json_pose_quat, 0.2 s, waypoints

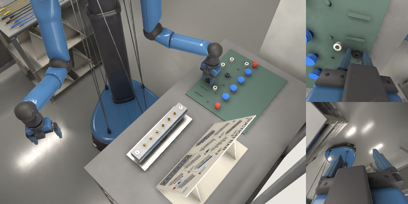R 445 -378 135, 0 0 -100, 0 -100 0, 94. L 288 445 25, 0 0 -100, -85 -53 0, 36. Base. Camera 1078 -38 1207, -53 12 -84, 27 96 -4
{"right": {"position": [0.445, -0.378, 0.135], "rotation": [0.001, -1.000, 0.000, -0.001], "gripper": 0.094}, "left": {"position": [0.288, 0.445, 0.025], "rotation": [0.000, -0.875, 0.485, 0.001], "gripper": 0.036}, "base": [0.000, 0.000, 0.000]}

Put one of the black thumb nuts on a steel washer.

{"left": {"gripper": 0.020}}
